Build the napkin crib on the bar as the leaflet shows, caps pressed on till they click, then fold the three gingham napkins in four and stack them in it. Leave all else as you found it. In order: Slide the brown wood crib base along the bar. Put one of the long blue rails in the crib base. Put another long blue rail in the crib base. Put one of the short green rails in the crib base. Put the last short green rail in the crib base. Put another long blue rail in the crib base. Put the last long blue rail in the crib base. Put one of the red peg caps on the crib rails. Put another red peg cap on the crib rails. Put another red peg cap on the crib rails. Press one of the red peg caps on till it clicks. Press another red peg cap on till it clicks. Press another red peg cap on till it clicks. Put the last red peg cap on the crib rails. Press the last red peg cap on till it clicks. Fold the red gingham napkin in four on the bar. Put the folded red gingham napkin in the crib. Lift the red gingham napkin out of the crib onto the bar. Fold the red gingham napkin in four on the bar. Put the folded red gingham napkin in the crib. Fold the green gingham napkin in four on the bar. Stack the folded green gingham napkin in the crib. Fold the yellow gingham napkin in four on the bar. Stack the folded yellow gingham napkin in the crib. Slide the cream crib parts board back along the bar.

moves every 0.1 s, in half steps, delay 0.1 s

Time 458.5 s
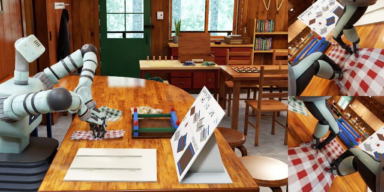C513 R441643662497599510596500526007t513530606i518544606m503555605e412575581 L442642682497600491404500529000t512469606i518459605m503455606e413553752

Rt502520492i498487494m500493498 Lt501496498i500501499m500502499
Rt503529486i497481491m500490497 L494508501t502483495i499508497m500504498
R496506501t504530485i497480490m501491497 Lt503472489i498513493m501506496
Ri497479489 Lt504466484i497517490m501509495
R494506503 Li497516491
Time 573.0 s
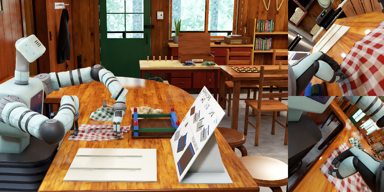C513 R413641663500600499503501600013t513526605i518553606m504553605e406602568 L466641664500600500496500600014t512474605i517448606m504447606e426581750

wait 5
R495500505
L494500501
hold
L494500501
hold
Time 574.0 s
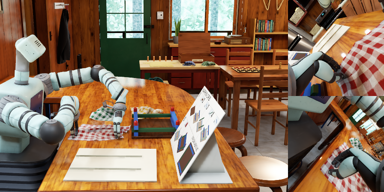C513 R413642663500600499503501600013t513526605i518553606m504553605e406603568 L466642664500600500496500600014t512474605i517448606m504447606e426582750

L492500501
hold
R496504503 L492504501
R496506503 L492506501
hold
R495502505 L492500499
R495502505
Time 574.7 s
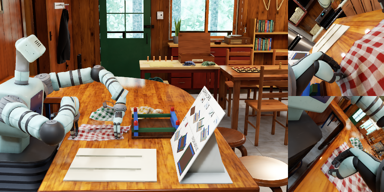C513 R413642663500600499503501600013t513526605i518553606m504553605e406603568 L466642664500600500496500600014t512474605i517448606m504447606e426582750

R496504503
L492502499
R494504501 L492502497
R494504499 L493500495
R496504498 L493500491
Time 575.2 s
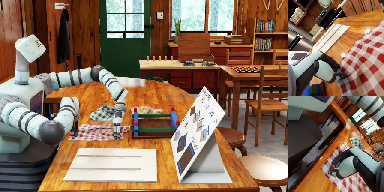C513 R413643663500600500503500600014t513526605i518553606m504553605e406603568 L466642664500600500496500600014t512474605i517448606m504447606e426582750

R497504494 L493502489
R495504491i499499500 L494502485
R495504489 L494500483
R495504489 L494502481
R496504487 L495502479
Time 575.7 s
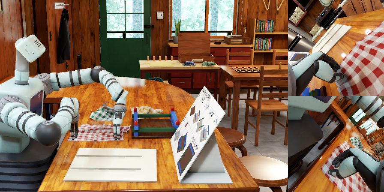C513 R414643660500600500503500600013t513526604i517553606m504553605e403603565 L466642660500600500496500600014t512474605i517448606m504447605e427582747

R496504485 L493502477i500499500
R496502485i500500499 L493502477502502500500
R496502485 L491504475
R496504485 L491504475i501498500
R498504486i501500500 L489502476m499499500
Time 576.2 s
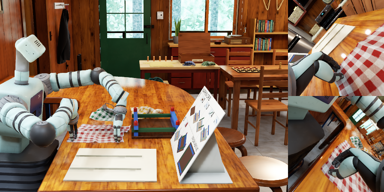C513 R413643656500600500503500600013t512527604i517552605m504553605e399602561 L467643653499600501496499600013t512474605i517449605m504448605e427584740

R498502486 L487502476
R498502486t500498500i500500501 L487502476500502498500i500498500
R498504488 L487502478m500499500
R498504488 L486502480
R497504490 L484502482
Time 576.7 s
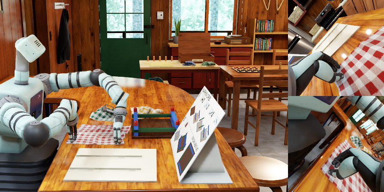C513 R414643651500600500503500600014t512526604i518553606m504553605e395601558 L467643647500600501496499600014t512474605i518447605m503447605e428585734

R497504492 L484502484
R497504494 L484502486500504500500
R497504496 L483502488i500499501
R496504498 L481502492
R496504499 Li499500501
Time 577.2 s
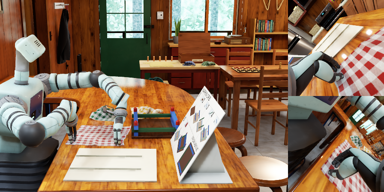C513 R414643649500600500503500600014t512526604i517553606m504553605e392600555 L468643644500600501496499600014t512474605i518447605m503447605e428586730

L480502497
hold
Ri501500499
hold
R498502504t500497500i501503499m500503500 Lt500502500i500497500m500498500
R497490506500500500500t500490500i500510500m500510500 L480492501t500508500i500490500m500492501
R497480510t500483500i500514501m500516500 L481480506t500513500i501482499m500487500
R497474522t500488500i499511501m500512500 L481476520t500512500i501487499
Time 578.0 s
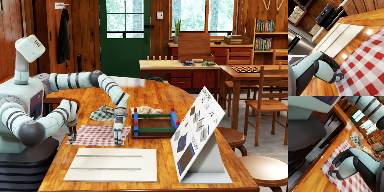C513 R414642648500600500502500600020t512523604i518556605m504556605e391599555 L468642643500600500496500600019t512476605i517444606m503444605e428585730

R497476536500502500500t500494500m500506500 L482480534i500494500
R500484548m500501500 L480488544
R499494554 L482498548i500501500
R499500554 L482502546
R499500552 L482502546502506500500i500501500
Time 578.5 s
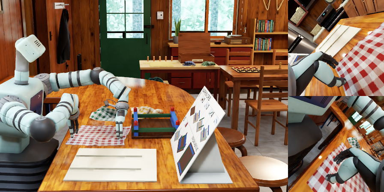C513 R415637657500600500503500600043t512512604i517567606m504567605e401598563 L470637653500600500496500600042t512488605i518432606m503434605e427583739

R497500552500502500500 L484502546e503528508
R495500554 L484502544502506500500e503528504
R497502554 L484502544e503534506
R497506552 L486508545500506500500e506534503
R497514540500502498500 L486516534e506542497
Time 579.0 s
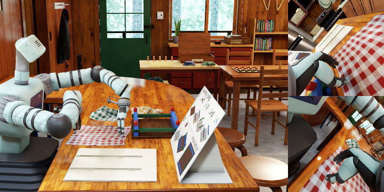C513 R415637671499600500504500600043t512512604i517567606m504567605e413599576 L471637667500600500497500600042t512488605i518433606m503434605e426583751

R496522528500504498500 L485522522e510544485
R496520516 L483524510
R493516509500502500500 L482518502
hold
R494504503 L484504496
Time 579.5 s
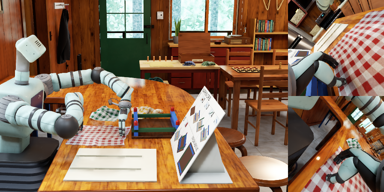C513 R416641678500600500506500600043t512512604i517567606m504567605e416602582 L471641673500600500498500600042t512488605i518433606m503434605e425586756

hold
hold
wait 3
R494500501
L482502496
hold
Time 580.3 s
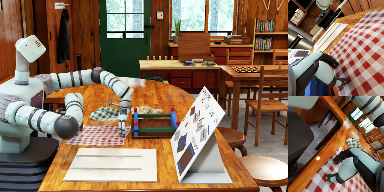C513 R416642678500600500506500600043t512512604i517567606m504567605e416603582 L471642673500600500498500600042t512488605i518433606m503434605e425586756

L484500496
hold
L484502496
R496508501 L480506497
R496512501 L478510497
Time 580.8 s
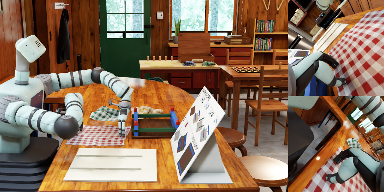C513 R416642678500600500506500600043t512512604i517567606m504567605e416602582 L471642673500600500498500600042t512488605i518433606m503434605e425586756

R496510503 L482510498
R494508503
hold
Lt501500500
R496506503
Rt501501500i501501500 Lm501499501
Li501500500
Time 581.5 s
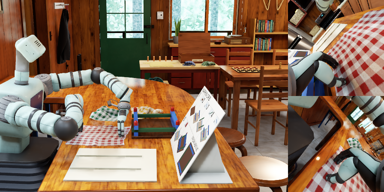C513 R416643678500600500506500600042t512512604i517566605m504567605e416604582 L470643673500600500499500600042t512488605i517434605m503434605e425586757

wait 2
Rt500505500i500495500m500495500 L486506498t500495500i500505500m500505500
R494504501
Rt500505500 Lt500495500i500505500m500505500
Rt500504500i500495500m500495500 L488504498t500495500i500506500m500505500
Rt500504500i500495500m500495500 Lt500495500i500506500m500505500
Rt500504500i500495500 Lt500495500i500506500m500505500
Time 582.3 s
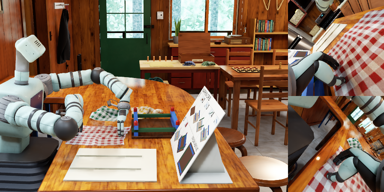C513 R416643678500600500506500600033t513516604i518562605m504561605e416604582 L470643673500600500499500600033t512484605i518439606m504439605e425586757

R496506503t500504500i500495500m500495500 L488506498t500495500i500506500m500505500
Rt500504500i500495500m500495500 Lt500495500i500506500m500505500
Rt500504500i500495500m500495500 Lt500494500i500506500m500505500
R496504501t500505500i500495500m500495500 Lt501494500i500506500m500505500
Rt500505500i500495500m500495500 Lt501494500i500507500m500505500
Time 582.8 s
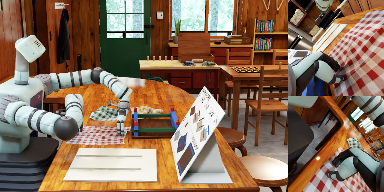C513 R416643678500600500506500600021t513521604i518555605m504554605e416604582 L470643673500600500499500600019t512478605i518448606m504447605e425586757

R496506501t500505500i500495500m500495500 Lt501493500i500507500m500505500
Rt500505500i500495500m500495500 Lt500493499i500507499m500505500
Rt500505500i500495500m500495500 Lt500493499i500508498m500505500
Rt500505500i500494500m500495500 L490506499t500493499i499507498m500505500
Rt500506500i500494500m500495500 Lm500505500
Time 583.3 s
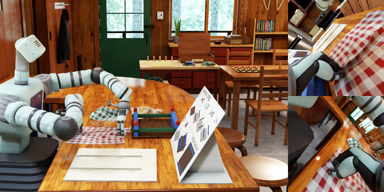C513 R416643678500600500506500600008t513527605i518549606m504546605e416604582 L470643673500600500499500600002t512470605i518457605m504455605e425586757

Rt500506500i500494499m500495500 Lt500499500i499504499m500505500
Rt500506500i500493498m500495500 Lm500506500
Rm500495500 Lt501487496i499508497m500503498
R496506503t501513496i499490497m500496498 L490504501t503475490i498514493m500506495
Rt503524490i497483493m501492495 Lt504467485i498519490m501509494
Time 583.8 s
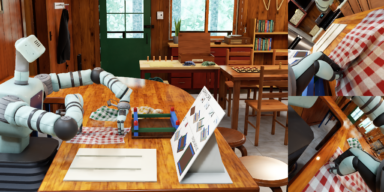C513 R416643678500600500506500600000t512531606i518544606m504541606e416603582 L470642673500600500499500600000t512471605i518458605m504460606e425586756

R496504501t504533484i496478489m501489493 Lm501510494
L488506497t504469485
hold
Rm501488493 L488504498
R494506501
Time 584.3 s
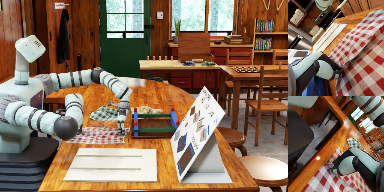C513 R416643678500600500506500600000t512531606i519541605m503541606e416603582 L470643673500600500499500600000t512469605i517457606m502458605e425586757

hold
L488506498
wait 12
R496496501 L488494498
R496484501 L488482498
R494470503 L488470497
R491462505 L486460498502502498500
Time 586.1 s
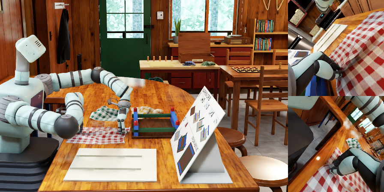C513 R416640677500600500506500600000t512531606i519542605m502541606e416602582 L470640673500600500499500600000t512469605i517457606m502458605e425585757

R491458507 L486456502
R493458507500500500500 L483458504502504500500
R495458509 L483460506
R495460511 L483460506
R492460513500498500500 L483460508
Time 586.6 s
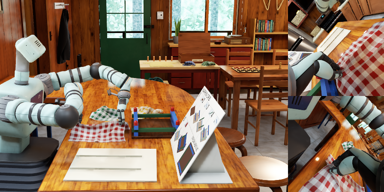C513 R416628679500600500506500600000t512531606i519542605m502541606e417592583 L470628675500600501499499600000t512469605i517457606m502458605e423580758

R492458513 L483460510e507502475
R492460513 L483462510
R492460515 L482462512
R493462521 L484468518e513522479
R495466528 L485474524e512528485
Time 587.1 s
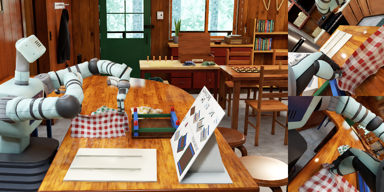C513 R415617682500600500505500600000t512531606i519542605m502541606e417583587 L469616679500600500499500600000t512469605i517457606m502458605e421574760

R496474534 L488480533
R495478538 L487484537
R495482540 L485486536
R495484542 L485488536
R495488542 L487492537
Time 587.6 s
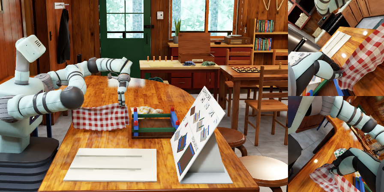C513 R415611691500600500505500600000t512531606i519542605m502541606e420577596 L469610689500600500499500600000t512469605i517457606m502458605e418574767

R497492542 L489496537e516536488
R496498544 L489500539
R494500544 L487502539
R495500538 L488502533
R494500531 L487502525
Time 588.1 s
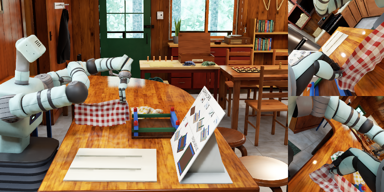C513 R416609703499600500505501600000t512531606i519542605m502541606e422574608 L470609701500600500499500600000t512469605i517457606m502458605e415576775

R495500522 L488502517
R494500513 L487502508
R495500505
hold
L489502493
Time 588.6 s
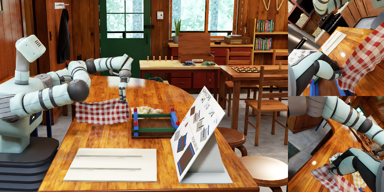C513 R416609707500600500505500600000t512531606i519542605m502541606e422574613 L470609706500600500499500600000t512469605i517457606m502458605e413577778

hold
hold
hold
hold
hold
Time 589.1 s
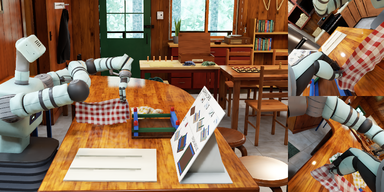C513 R416609707500600500505500600000t512531606i519542605m502541606e422574613 L470609706500600501499499600000t512469605i517457606m502458605e413577778

hold
hold
hold
R494498499 L489502493
hold
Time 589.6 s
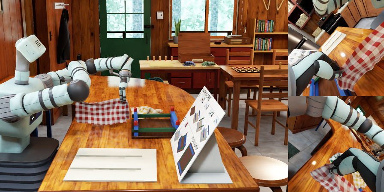C513 R416609707500600500505500600000t512531606i519542605m502541606e422574613 L470609706500600501499499600000t512469605i517457606m502458605e413577778

hold
R494500499
hold
hold
R495508493 L487508488
R494516487 L488516482
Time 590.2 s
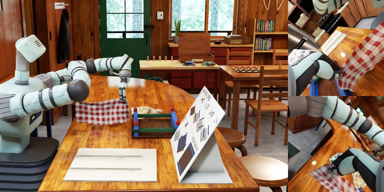C513 R416609707500600500505500600000t512531606i519542605m502541606e422574613 L470609706500600501499499600000t512469605i517457606m502458605e413577778

R492522481500498500500 L489522474
R493524477 L490526470
R493524473 L490526467
R492522469 L488524464
R494520467 L489522462
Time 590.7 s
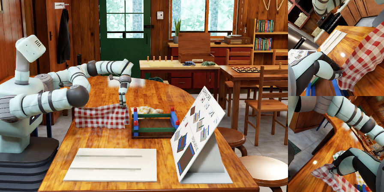C513 R415615701500600500504500600000t512531606i519542605m502541606e423578607 L470615699500600501499499600000t512469605i517457606m502458605e415579775

R494518469 L489520462
R494518469 L488520464
R494520469 L486520464
R494522471 L486522464
R494522471 L488522466498500498500e529526449
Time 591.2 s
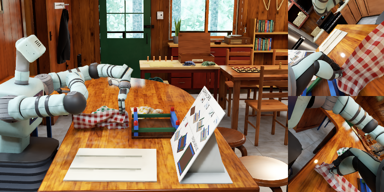C513 R415621692500600500504500600000t512531606i519542605m502541606e422583598 L469621690500600501499499600000t512469605i517457606m502458605e419582770

R494522471 L488522466e531524443
R493522473 L488522466500502500500
R493524473 L488524466
R494524471e490550467 L488524466
R494524471 L490524468
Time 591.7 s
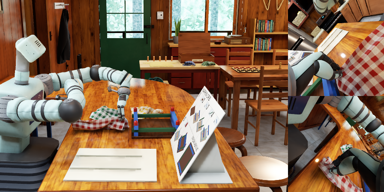C513 R415627683500600500504500600000t512531606i519542605m502541606e419588589 L469627682500600500499500600000t512469605i517457606m502458605e422584765

R493524473 L488524468
R493524473 L488524468
R493522473 L486522466
R493522473 L486522466
R493522473 L486522466500502498500
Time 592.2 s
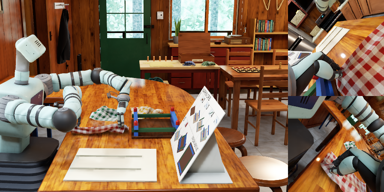C513 R414633675500600500504500600000t512531606i519542605m502541606e415594580 L469633673500600500499500600000t512469605i517457606m502458605e424587758

R494520471 L486520466
R494520471 L488518466
R494518471 L486516466
R496516471i496479489 L484516464
R495514473 L486512468
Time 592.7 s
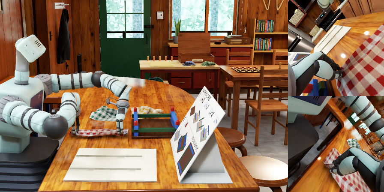C513 R414638666500600500504500600000t512531606i519542605m502541606e409598571 L469639664500600500499500600000t512469605i517457606m502458605e427590751

R495514477 L485510474
R494510485 L484508480
R495506493 L486506486
R496504499
hold
